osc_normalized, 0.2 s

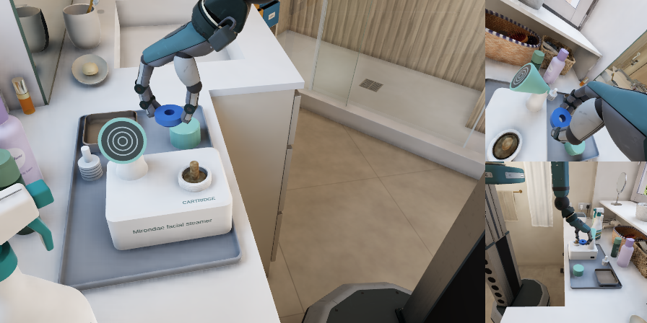R 557 -95 998, 6 14 -99, 91 -42 0, 38, tips 15 20 124, 24 73 125, 6 72 125. Base. Camera 498 416 1344, -8 -75 -66, -100 7 4

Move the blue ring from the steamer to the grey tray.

[0.058, -0.112, -0.239, 0.004, 0.003, -0.044, 0.53, 0.000, 0.000, 0.000, 0.000, 0.000, 0.000, 0.000, 0.000, 0.000, 0.000, 0.000, 0.000]
